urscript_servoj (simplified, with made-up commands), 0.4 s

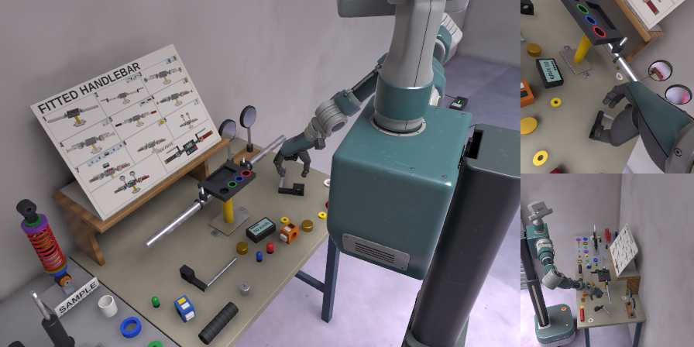R joints -9 97 -37 116 37 -14 49, 379 -368 114, -3 1 -100, 97 25 -2, 48, tips 15 15 124, 24 79 125, 6 79 125, -10 40 66, -22 39 60. Torso joints 771. Base. Camera -35 569 924, 39 -68 -62, -88 -47 -3
servoj([-0.1487, 1.6952, -0.6464, 2.0196, 0.6486, -0.2483, 0.8592])
rq_move(126)
set_thumb([0.015, 0.015, 0.124])
set_index([0.024, 0.079, 0.125])
set_middle([0.006, 0.079, 0.125])
set_ring([-0.010, 0.040, 0.066])
set_little([-0.022, 0.039, 0.060])
set_torso([0.771])
set_base([0.000, 0.000, 0.0000])

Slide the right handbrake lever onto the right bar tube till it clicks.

servoj([-0.3470, 1.6096, -0.5129, 1.8438, 0.8246, -0.1145, 0.5479])
set_little([-0.021, 0.039, 0.060])
set_base([0.000, 0.000, 0.0003])
